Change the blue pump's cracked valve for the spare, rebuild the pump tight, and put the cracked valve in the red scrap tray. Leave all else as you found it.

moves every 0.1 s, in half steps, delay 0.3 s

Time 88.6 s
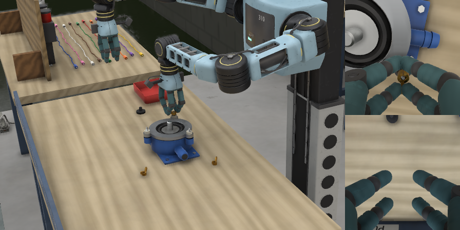C525 R433663726500600500536500407022t519481631i519519631m481519631r481481631e485619782 L486700688500600501441499581000t519503629i519494630m481493630r481506630e533647627

L510498498500348500500
L510498498500350500500r500463468
L510498501500350500500
L509498503500350500500
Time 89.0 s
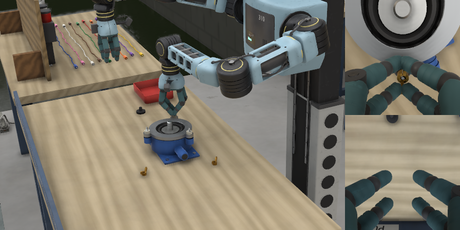C525 R433663726500600500536500407022t519481631i519519631m481519631r481481631e485619782 L487700687500600500400500495000t519503629i519494630m481493631r481506630e534651627

L506496503500376500500
L504496501500422500500
L503488500
L504478498
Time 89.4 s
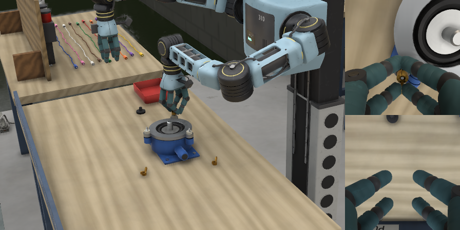C525 R433663726500600500536500407022t519481631i519519631m481519631r481481631e485619782 L488700688500600500439499421000t519503629i519494630m481493630r481506630e535654628

L504468498t500476484i500537470m500538470r500465472
L504458498t500481489i500531478m500531478r500471480e491468497
L503462500t500487493i500523486m500524486r500478487e490466499
Lt500489494i500520488m500520488r500482489e493472499
